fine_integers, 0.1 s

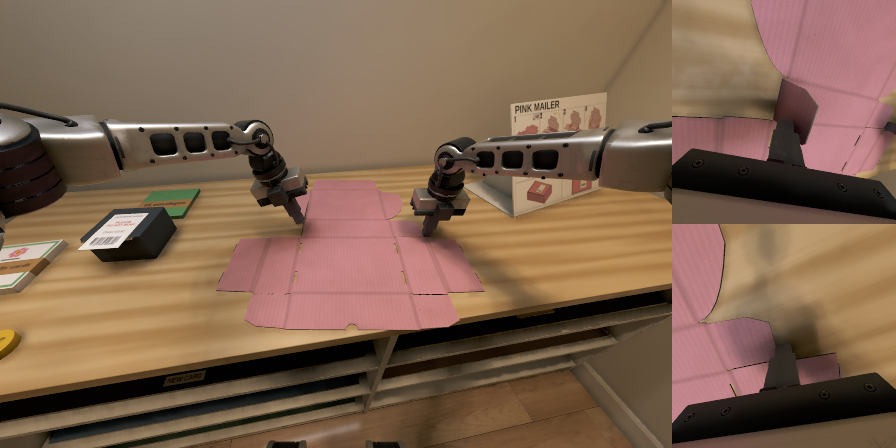R 555 -236 13, 6 -1 -100, 0 -100 1, 0. L 556 92 56, 5 -31 -95, 0 -95 31, 0. Base. Head 0 40. Camera 124 0 401, 76 0 -64, 0 -100 0
55537,-23596,1255,31335,-74,872,0,55636,9221,5636,28272,135,749,0,0,0,0,5,7012

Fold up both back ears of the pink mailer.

55622,-23401,1170,31405,-44,885,0,55637,5971,3351,28708,120,761,0,6,8,4,3,7010
